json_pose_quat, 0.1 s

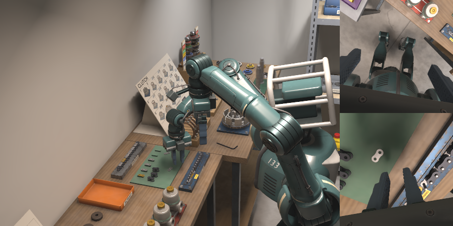R 414 -339 60, 0 0 -100, -95 -33 0, 23. L 348 53 441, 0 0 -100, 0 -100 0, 110. Base. Camera 448 1205 1140, -1 -88 -48, -100 4 -6
{"right": {"position": [0.414, -0.339, 0.060], "rotation": [0.001, 0.814, -0.581, 0.001], "gripper": 0.023}, "left": {"position": [0.348, 0.053, 0.441], "rotation": [0.000, 1.000, 0.000, 0.001], "gripper": 0.110}, "base": [0.000, 0.000, 0.000]}

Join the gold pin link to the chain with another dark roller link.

{"right": {"position": [0.454, -0.344, 0.058], "rotation": [0.001, 0.919, -0.395, 0.001]}}
